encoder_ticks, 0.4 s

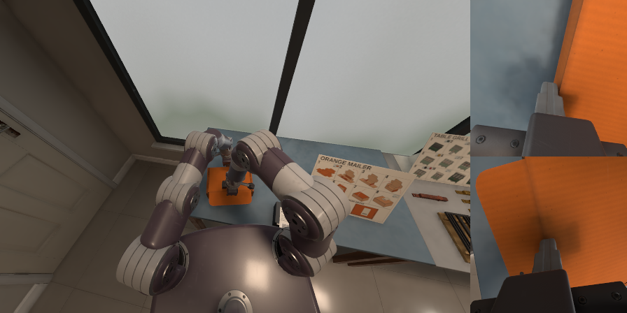R joints -29 19 59 89 -2 0 -57, 378 -13 109, 21 12 -97, 98 -6 20, 0. L joints -23 77 -10 74 0 33 -70, 551 -16 85, 8 -4 -100, -100 4 -8, 0. Torso joints 789. Base. Camera 17 -7 877, 60 -6 -80, -9 -100 0
1717,2262,2718,3060,2030,2044,1402,0,1791,2920,1938,2895,2051,2427,1251,0,789,0,0,2048

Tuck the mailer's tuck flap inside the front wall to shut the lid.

1752,2318,2674,2999,2066,2092,1331,0,1791,2920,1938,2896,2052,2427,1251,0,789,0,0,2048
